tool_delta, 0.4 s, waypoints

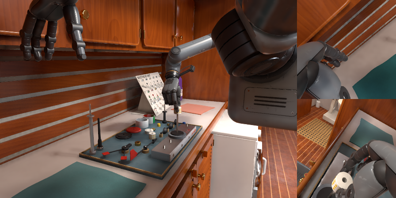R 121 218 892, 19 98 -9, -45 1 -89, 13, tips 16 26 123, 25 66 125, 6 45 63, -14 43 56. L -182 -7 446, 0 100 1, 87 0 -50, 96, tips 17 13 122, 29 -106 123, 6 -107 125, -18 -107 121. Base. Camera 390, 0 20 98, 100 1 0

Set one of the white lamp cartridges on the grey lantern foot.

R488501555500500500487t504516496i499484495m500500500r500500500 L500500500 B500500500
